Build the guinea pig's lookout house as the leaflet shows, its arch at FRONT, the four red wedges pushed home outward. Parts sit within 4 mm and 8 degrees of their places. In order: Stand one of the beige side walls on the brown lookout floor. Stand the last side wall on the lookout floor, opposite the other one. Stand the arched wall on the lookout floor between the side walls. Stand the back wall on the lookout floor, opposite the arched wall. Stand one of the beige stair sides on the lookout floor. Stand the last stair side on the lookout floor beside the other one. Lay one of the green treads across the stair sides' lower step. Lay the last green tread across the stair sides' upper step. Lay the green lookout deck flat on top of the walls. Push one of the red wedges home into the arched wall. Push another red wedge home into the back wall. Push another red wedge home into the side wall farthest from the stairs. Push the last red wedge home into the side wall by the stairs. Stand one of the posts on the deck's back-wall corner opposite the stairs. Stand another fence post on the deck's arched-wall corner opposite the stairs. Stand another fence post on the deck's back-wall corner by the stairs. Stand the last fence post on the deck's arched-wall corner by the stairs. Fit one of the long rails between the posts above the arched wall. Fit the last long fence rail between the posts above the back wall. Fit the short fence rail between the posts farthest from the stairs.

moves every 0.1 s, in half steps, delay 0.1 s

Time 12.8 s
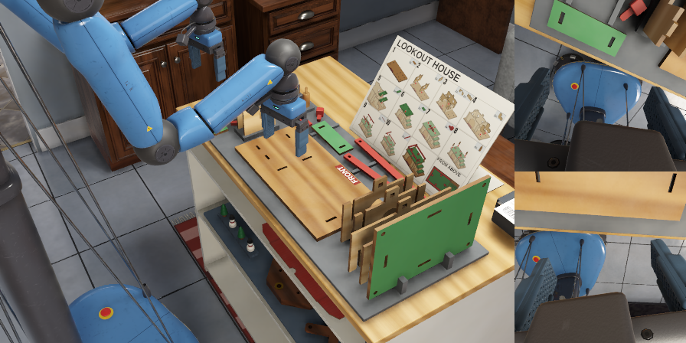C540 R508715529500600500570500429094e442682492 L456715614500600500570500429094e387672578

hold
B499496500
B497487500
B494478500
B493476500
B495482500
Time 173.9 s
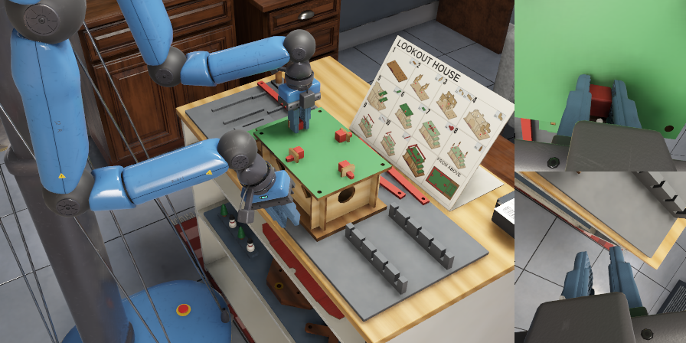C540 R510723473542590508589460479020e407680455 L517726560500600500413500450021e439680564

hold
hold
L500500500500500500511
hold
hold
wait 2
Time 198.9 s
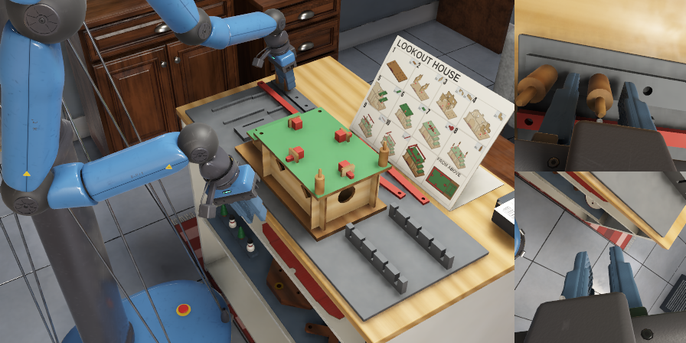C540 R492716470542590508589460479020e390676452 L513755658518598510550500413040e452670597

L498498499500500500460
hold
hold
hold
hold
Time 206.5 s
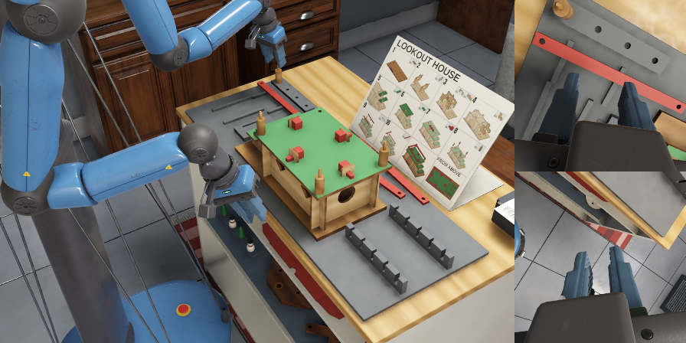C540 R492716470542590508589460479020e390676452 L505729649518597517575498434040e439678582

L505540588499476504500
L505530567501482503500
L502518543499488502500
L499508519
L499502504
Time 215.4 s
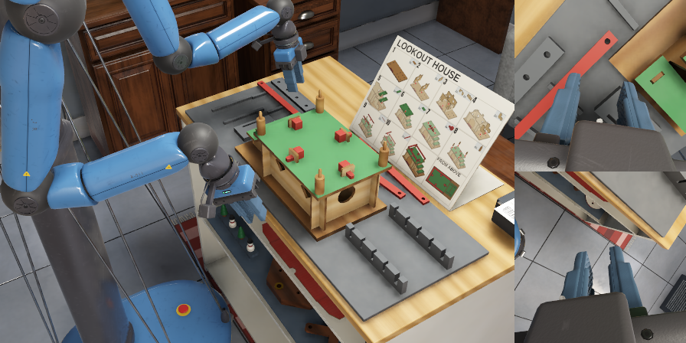C540 R492716470542590508589460479020e390676452 L518731616518598493455501411038e440679576

L482546548502538501500
L479546549502538501500
L480546550502536501500
L480546550502536501500
L479544549502536501500
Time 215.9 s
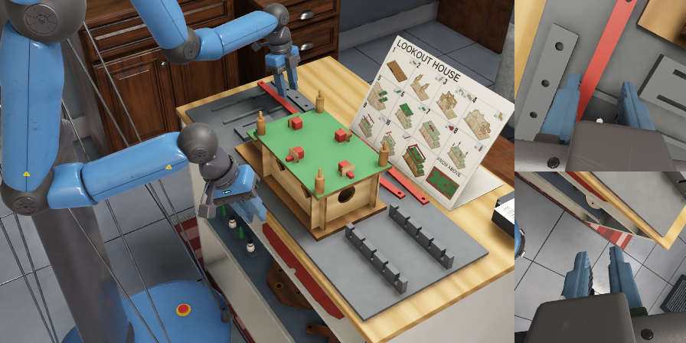C540 R492716470542590508589460479020e390676452 L512745630513598487427501432038e445676584

L483536539502530501500
L488526528502522501500
L494512515
hold
hold
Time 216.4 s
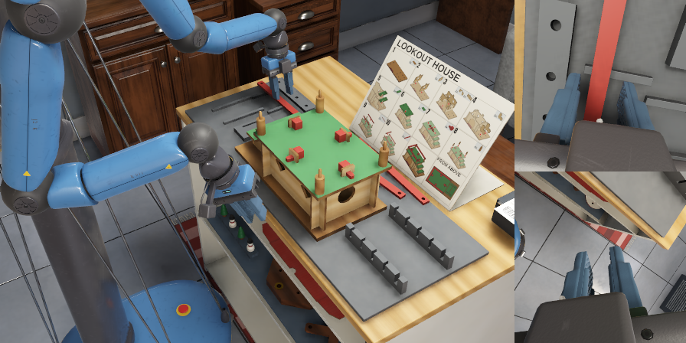C540 R492716470542590508589460479020e390676452 L509752638510598485414501449038e449673592

hold
L500508500500502500500
L500518500
L502524501
L500528500
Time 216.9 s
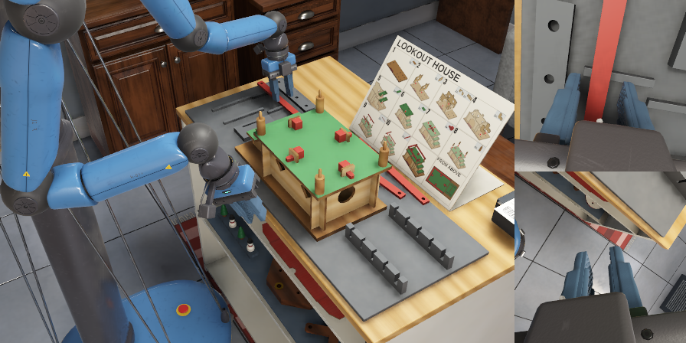C540 R492716470542590508589460479020e390676452 L509755638510598485414501449038e450672593

L498524499
L500516500
L500508500
hold
hold
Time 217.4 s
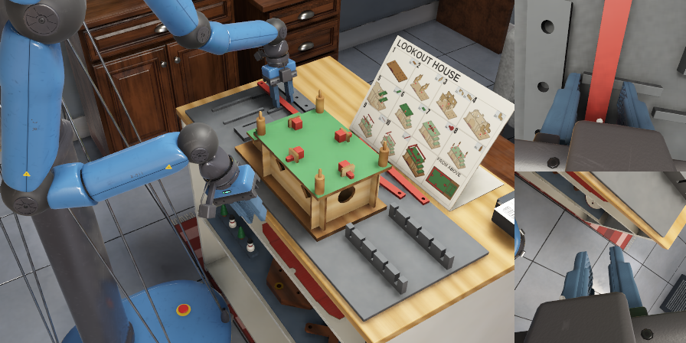C540 R492716470542590508589460479020e390676452 L509760638510598486414501449038e451671594

L500500500500500500461
hold
hold
hold
hold
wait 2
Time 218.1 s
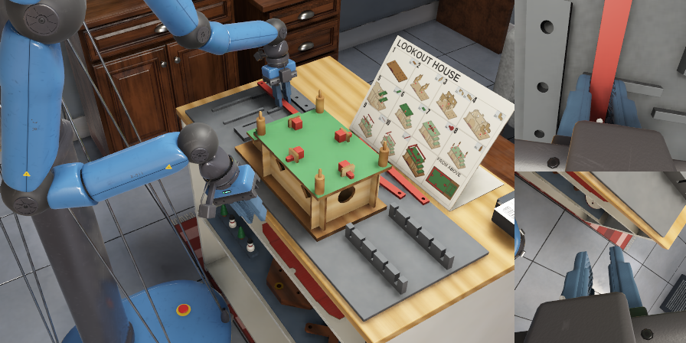C540 R492716470542590508589460479020e390676452 L509760638510598486414501449020e451671594

hold
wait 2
L500484500
L501466498
L506446487
L515434471499500497500
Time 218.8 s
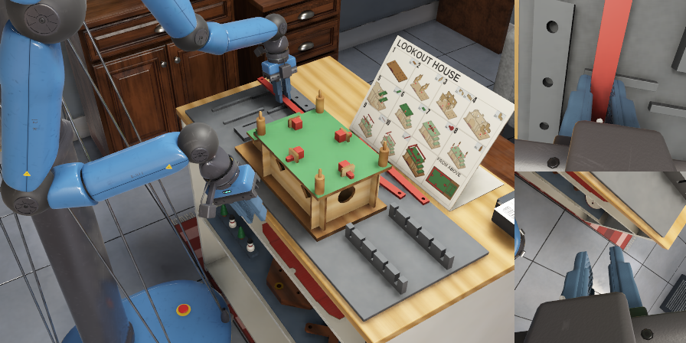C540 R492716470542590508589460479020e390676452 L509756638510598486414501449019e450672593

L530434450499500494500
L542442432499500494500
L546446422499500494500
L546448422499500494500
L546448422499500494500
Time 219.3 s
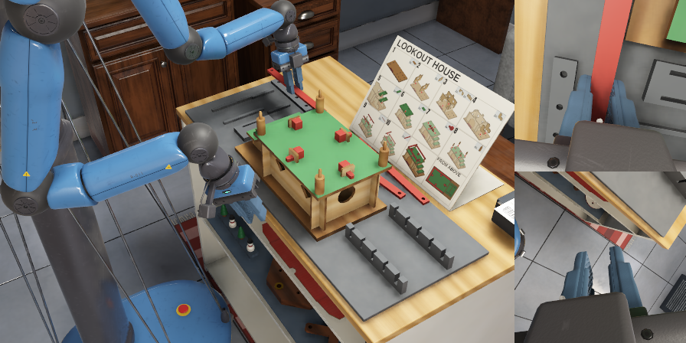C540 R492716470542590508589460479020e390676452 L519737621514598486414505449019e446676583

L548446424499500494500
L547446425499502494500
L545446424499502494500
L547446425497500493500
L547446425497500493500
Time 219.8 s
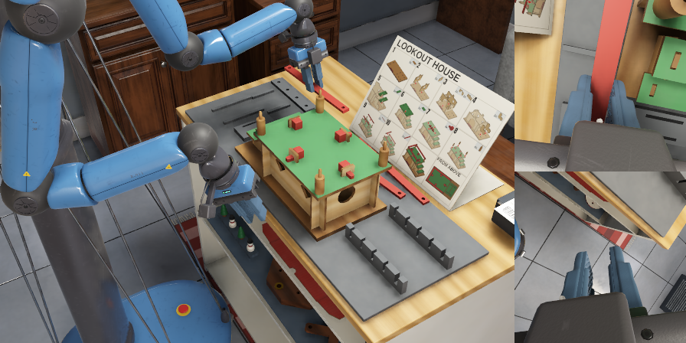C540 R492716470542590508589460479020e390676452 L532722600519597486414510449019e448677577

L545444424499500494500
L545444424499500494500
L547446425499500494500
L545448424499502494500
L540450421499502497500
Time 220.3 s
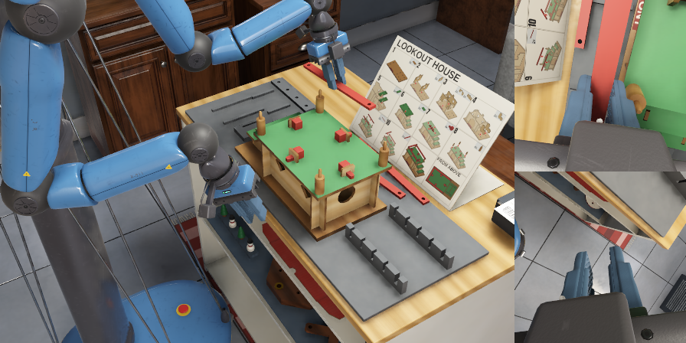C540 R492716470542590508589460479020e390676452 L545707579525596486415514449019e455675572

L531458417499500504500
L515474408500500514500
L500492405499502523500
L492518427498502520500
L493538454498500513500
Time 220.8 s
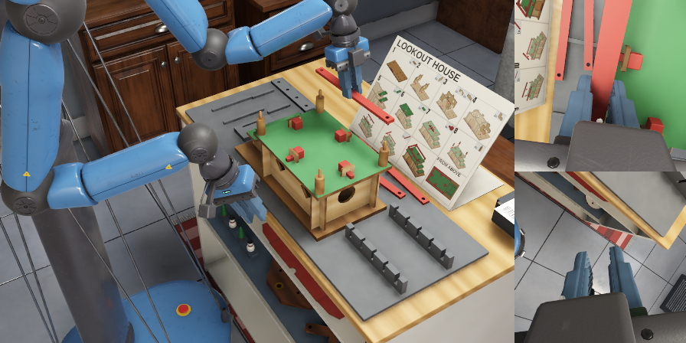C540 R492716470542590508589460479020e390676452 L550700557515598486414506450019e466670565

L495540479497500508500
L498530496
L499516502500500500500
hold
hold
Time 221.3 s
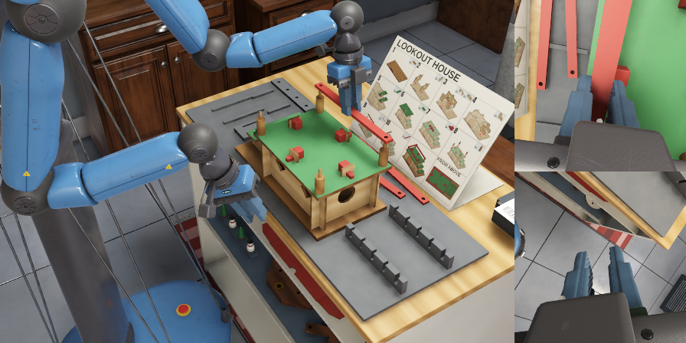C540 R492716470542590508589460479020e390676452 L549709551508598485413499450019e467670563

hold
hold
L499506502
L499512502
L500514500
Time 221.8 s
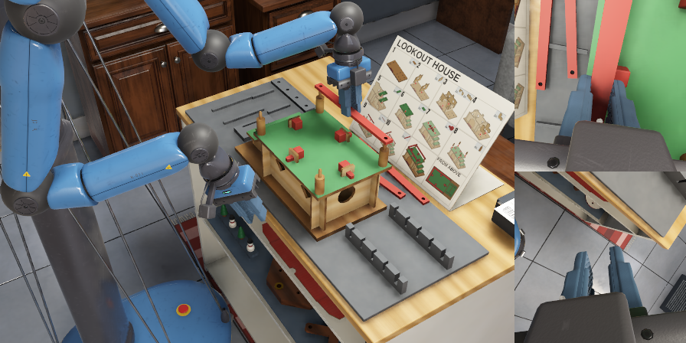C540 R492716470542590508589460479020e390676452 L549710551508599485413499450019e466670563

L500516500
L498524499
L500526500
L500516500
hold
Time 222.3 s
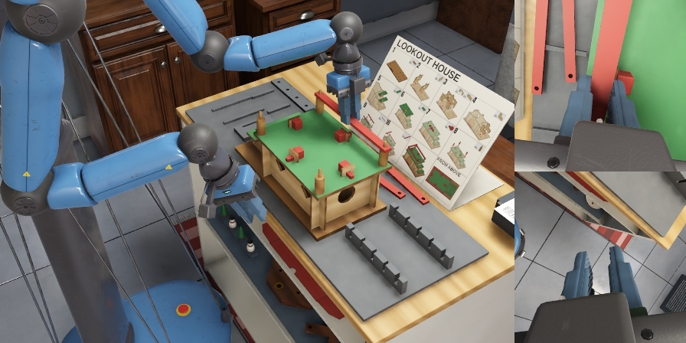C540 R492716470542590508589460479020e390676452 L549715550508599485413499450019e465670563

hold
L500502500500500500511
hold
hold
L500500500
hold
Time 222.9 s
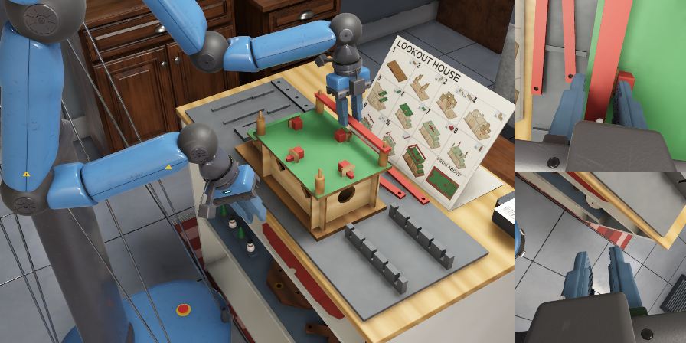C540 R492716470542590508589460479020e390676452 L549716551508599485413500450030e465670563

hold
hold
L500490500
L500480500
L500466500
L500458500
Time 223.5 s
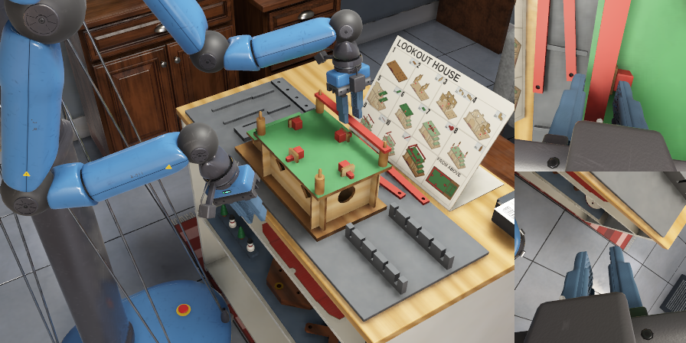C540 R492716470542590508589460479020e390676452 L549714551508598485413500450030e465670563

L500464500
L500476500
hold
hold
hold
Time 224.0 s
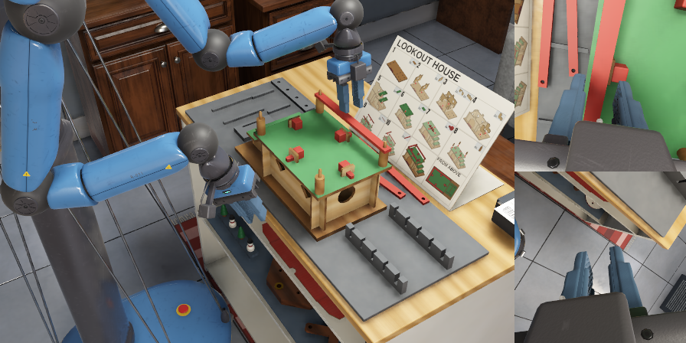C540 R492716470542590508589460479020e390676452 L549706551508599485413500450030e467669563

B502496500
B508486500
B516473500
B522463500
B525458500
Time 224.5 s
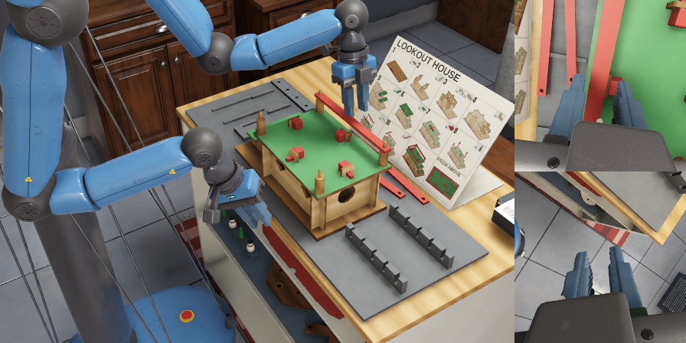C540 R496715463543590507589460480020e393676445 L553706544509598484413500450030e470669557

L506500487 B525459499
B521466499
B513478500
hold
hold
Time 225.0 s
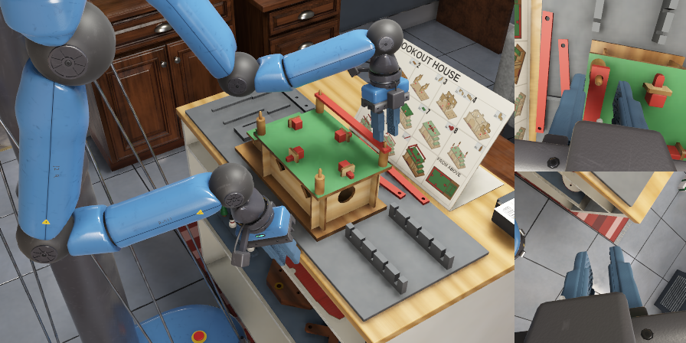C540 R508717442542590509590461479020e405676426 L565706522508599486413500450030e482669537

hold
hold
hold
hold
hold
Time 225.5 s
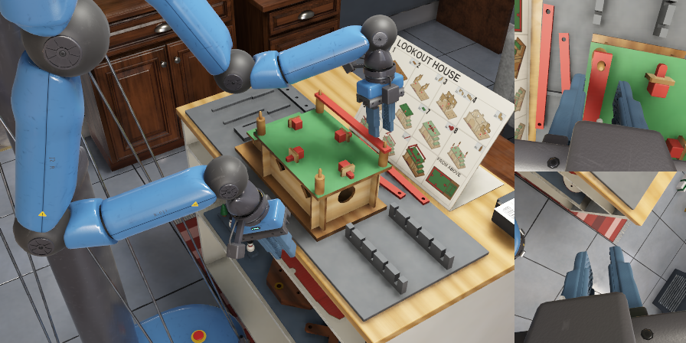C540 R506716445542590508589460479020e404676426 L563706525508598485413500450030e482669537

hold
hold
hold
L505502513498500499503
L515508527497500498506
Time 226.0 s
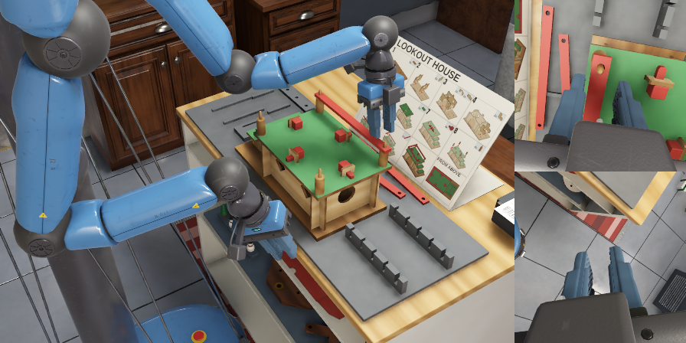C540 R507716444542590508589460479020e404676426 L563706525508598485413500450030e482669537

L526514550495500497500
L535520570495500494508
L537526584493500493500
L536532585493500493500
L534546577493500493500
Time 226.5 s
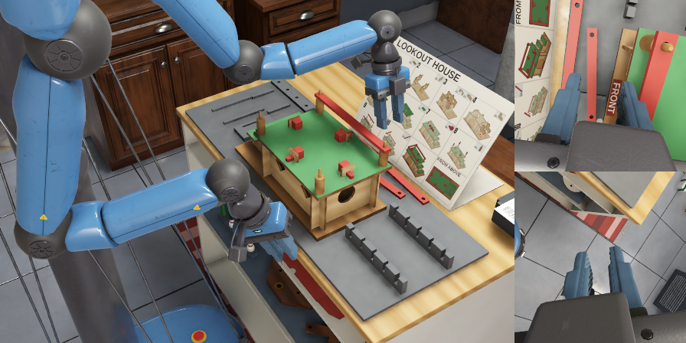C540 R507716444542590508589460479020e404676426 L572711542513597479413501450038e485667544

L529562564495500494500
L519574542
L511578522499500497500
L505564511
L501542503
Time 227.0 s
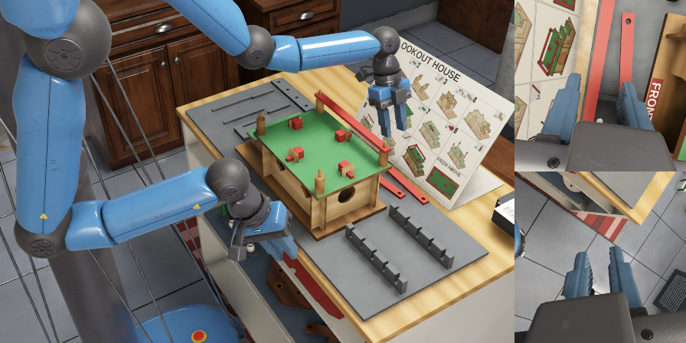C540 R507716444542590508589460479020e404676426 L578728555516596475413502451038e491662552

L498520499
hold
hold
hold
L500500500
R500500500
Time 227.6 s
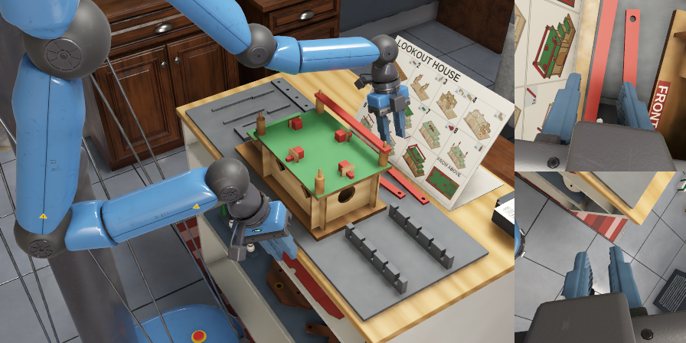C540 R507716444542590508589460479020e404676426 L578734555517595475413502450038e492661552

R500510500e500510500 L500510500e500510500
R500526500e500526500 L500524500e500526500
R500538500e500538500 L500540500e500538500
R500548500e498542499 L500548500e503540499
R500550500e498540499 L500550500e503540499
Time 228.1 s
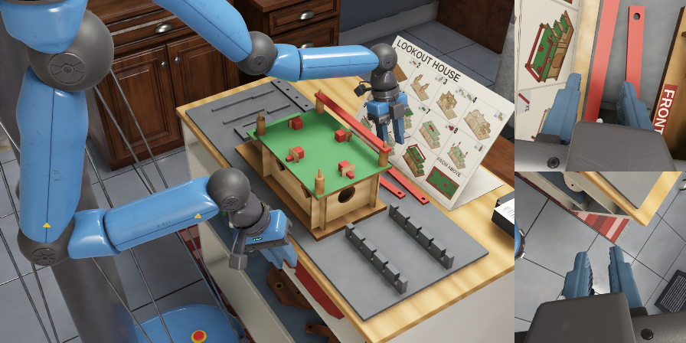C540 R507723444542590508589460479020e404681426 L578741555517596475413502450038e492666552

R500544500e498540499 L500544500e502540501
R500538500e500540500 L500538500e500540500
R498528499e502540501 L500526500e497542498
Re502526501 L500510500e496528499
hold
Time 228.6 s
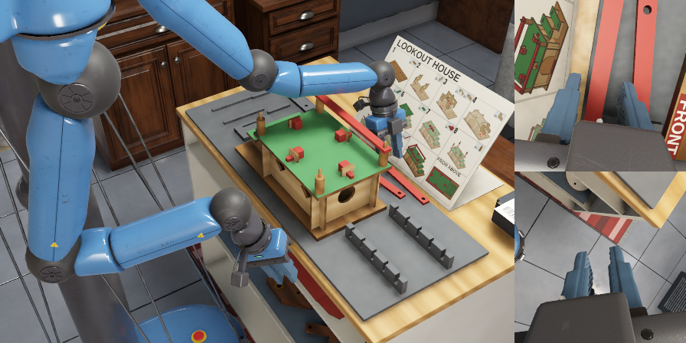C540 R507733444542590508589460479020e404692426 L578751555517595475413502450038e492678552

hold
hold
hold
L500510500
L500520500
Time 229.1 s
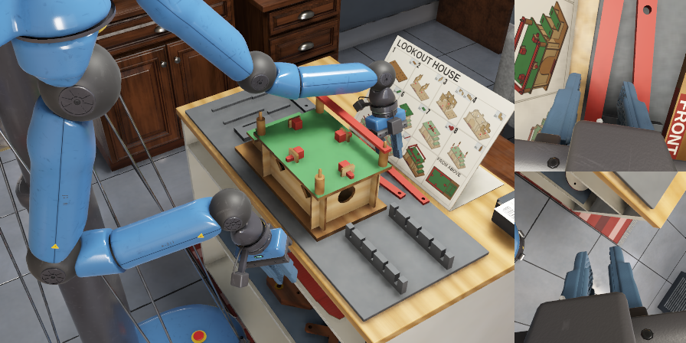C540 R507733444542590508589460479020e404693426 L578751555517595475413502450038e492679552

L500526500
L500530500
L500526500
L500518500
L500510500
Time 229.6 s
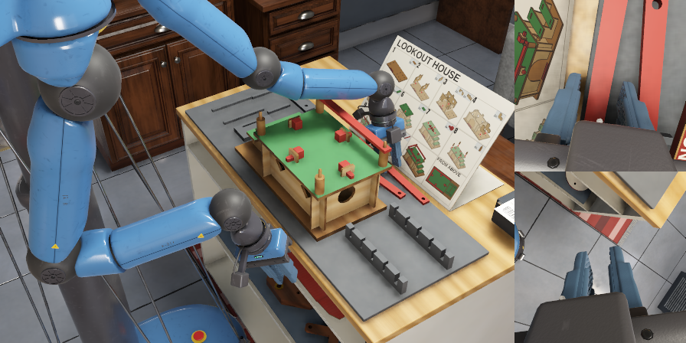C540 R507733444542590508589460479020e404693426 L578759555516595475413502450038e495677552

hold
hold
L498498499500500500462
hold
L500500500
hold
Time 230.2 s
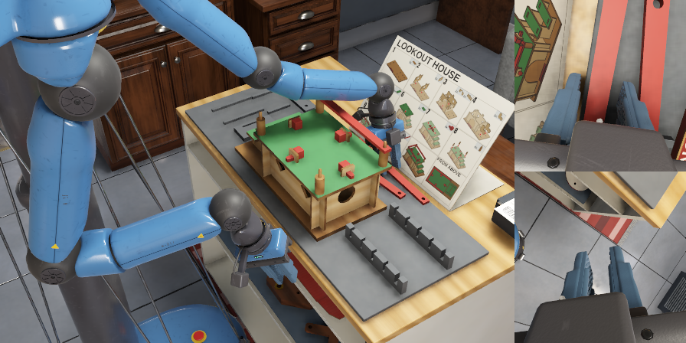C540 R507733444542590508589460479020e404693426 L578760555517595475413502450038e495676553

hold
hold
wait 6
L501498498
hold
hold
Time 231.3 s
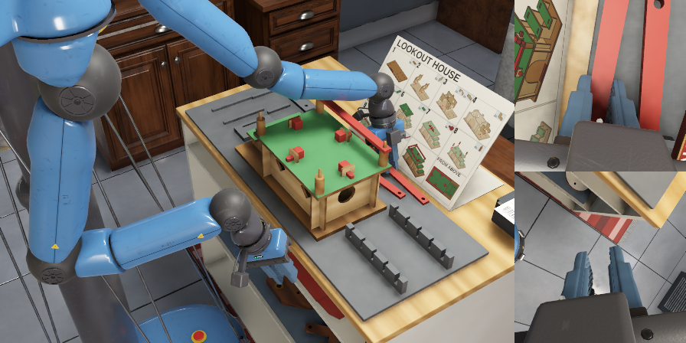C540 R507733444542590508589460479020e404693426 L578760555517595475413502450019e495676553

hold
R500496500 L500496500
R500482500e500484500 L500482500e498484499
R500466500e500466500 L500466500e498468499
R499454502e501460498 L500454500e496462499
R499452502e503462499 L497450501e494466498
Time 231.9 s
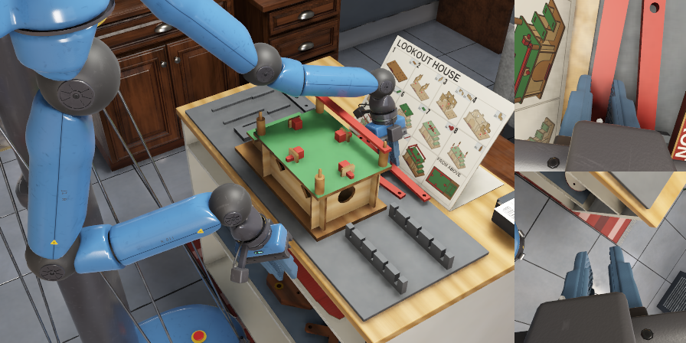C540 R507730444542590508589460479020e404690426 L578757555517595475413502450019e495673552

R500456500e502462501 L497456501e496464499
R500462500e500460500 L500462500e500460500
R500466500e498460499 L500466500e503458499
R500474500e497458501 L500474500e506454502
L500488500
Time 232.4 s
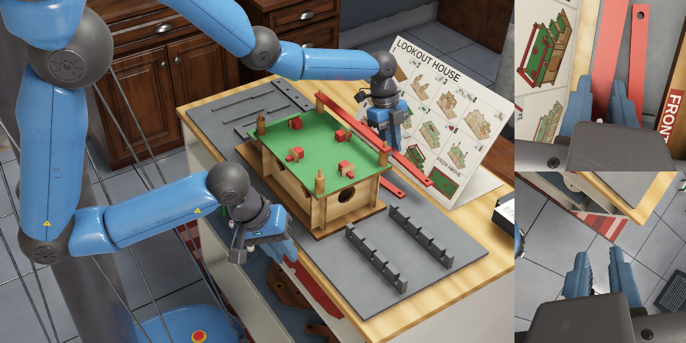C540 R507718444542590508589460479020e405679426 L578744555517595475413502450019e495662552

hold
hold
hold
hold
L498482499
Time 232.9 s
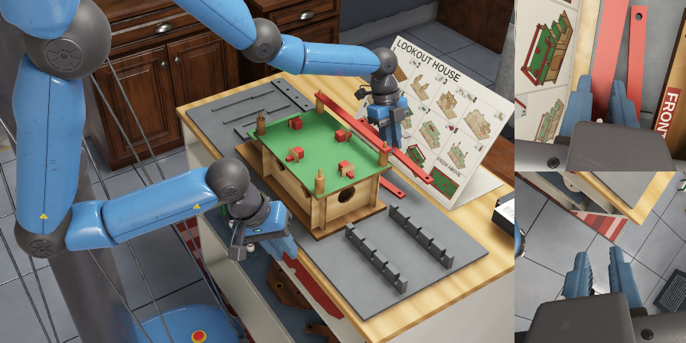C540 R507716444542590508589460479020e404676426 L578742555517595475413502450019e495659553

L497462498
L487440491501500496500
L477424484500500493500
L467414477500500493500
L462408474498500492500
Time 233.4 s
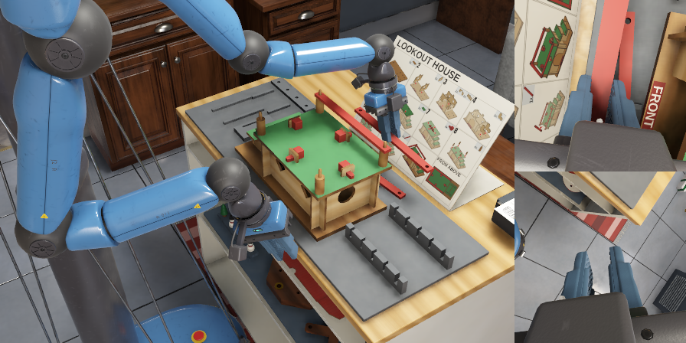C540 R507716444542590508589460479020e405676426 L576732554519595476413505450019e486666550

L452412472497500493500
L441420469499500494500
L429436466
L416454464497502501500
L406472464495502504500
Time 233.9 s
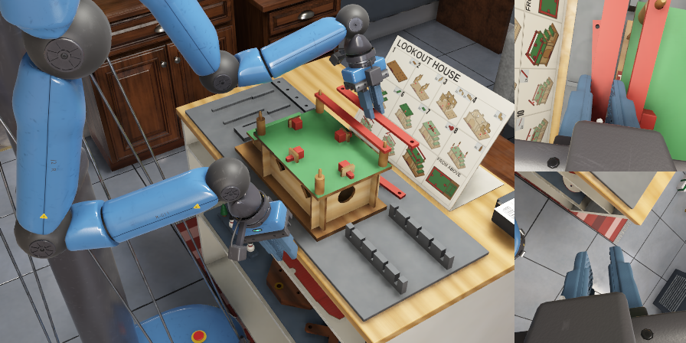C540 R507716444542590508589460479020e405676426 L561707545526594476414511450019e470675545

L398488464495500507500
L397498466495500507500
L397500466495500507500
L396500465496500509500
L396502465495500511500
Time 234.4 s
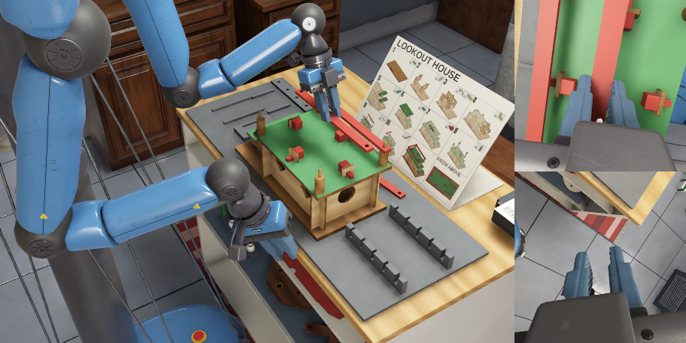C540 R507716444542590508589460479020e405676426 L536703537523594473414507450019e448680541

L406506467497502508500
L420510472
L451518483499500502500
L482524495
L498518499
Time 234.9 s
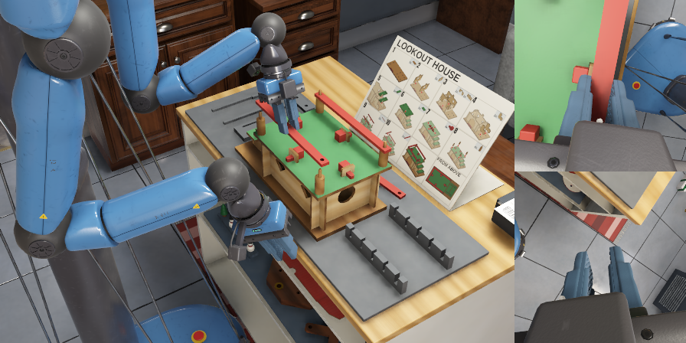C540 R507716444542590508589460479020e405676426 L510705528517594471414501450019e427681538

L502508501
hold
hold
L498506499
L498512499
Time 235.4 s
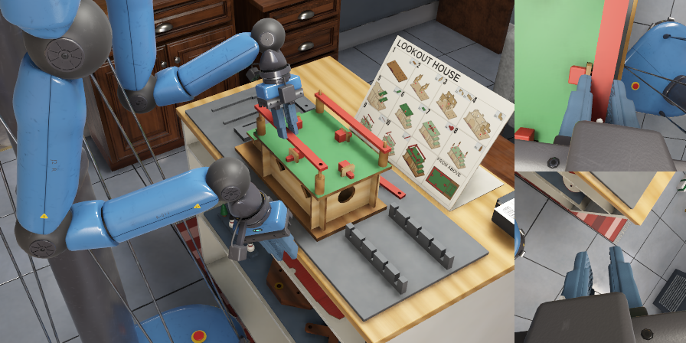C540 R507716444542590508589460479020e405676426 L510708528517594471414500450019e426680538

L498514499
L500518500
L500524500
L500526500
L500518500
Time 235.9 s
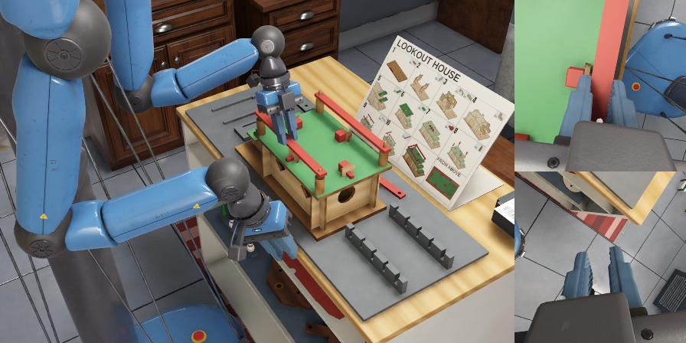C540 R507716444542590508589460479020e405676426 L510713528517594471413500450019e424680537

hold
hold
hold
L500500500502500501511
hold
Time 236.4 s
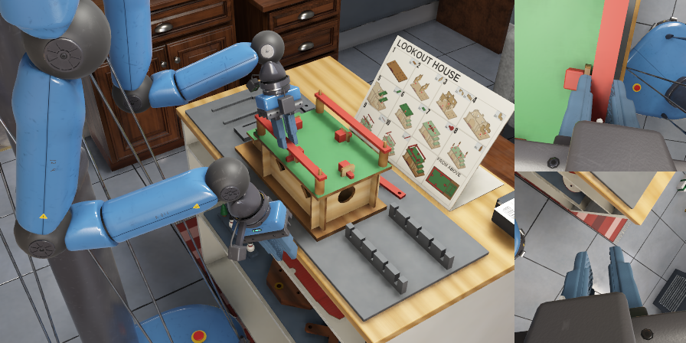C540 R507716444542590508589460479020e405676426 L510715528517594471414500450019e423680537

hold
hold
hold
L500500500
hold
hold
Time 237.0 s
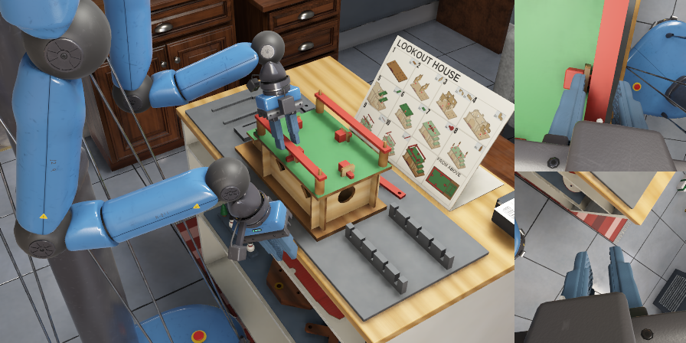C540 R507716444542590508589460479020e405676426 L510715528517594471414500450030e423680537

L500484500
L503466502
L519452508499500502500
L539450514498498503500
L566472524498496506500
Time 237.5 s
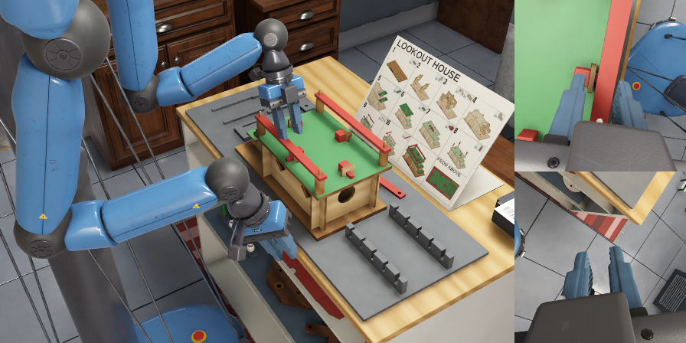C540 R507716444542590508589460479020e405676426 L513707529517594471414500449030e427681538

L589498532499496509500
L599508536496496509500
L597508535497496508500
L596506537500494507500
L594506536500494507500
